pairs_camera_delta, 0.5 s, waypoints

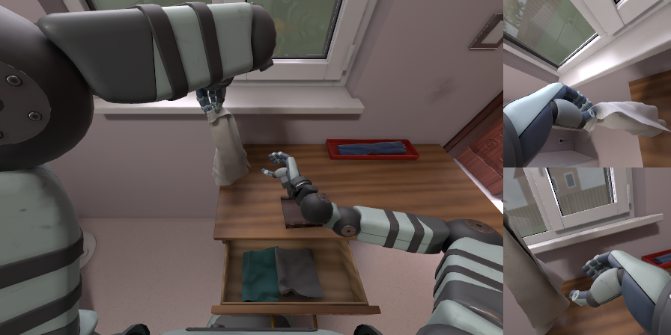R 51 -11 582, -78 -13 61, 48 -76 44, 40, tips 12 13 104, 17 65 105, 3 66 105, -10 66 102. L -87 -144 480, 0 63 77, 61 62 -50, 0, tips 13 -39 102, 16 -50 105, 3 -47 104, -11 -45 102. Base. Head 0 50. Camera 1420, 0 -64 -77

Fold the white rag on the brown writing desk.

R: position x=-3 y=-3 z=-3 rotation rx=-0.1 ry=-0.9 rz=+5.3 grip=+1 thumb thumb_x=+0 thumb_y=+0 thumb_z=+0 middle middle_x=+0 middle_y=+0 middle_z=+0 ring ring_x=+0 ring_y=+0 ring_z=+0 | L: position x=+0 y=+0 z=-1 rotation rx=-0.1 ry=-1.6 rz=-1.9 thumb thumb_x=+3 thumb_y=-18 thumb_z=-9 index index_x=+0 index_y=+15 index_z=-6 middle middle_x=+1 middle_y=+5 middle_z=-2 ring ring_x=+0 ring_y=+0 ring_z=+0 | base forward=+0 left=+0 turn_left=+0.0 | head pan=+0.2 tilt=+0.1
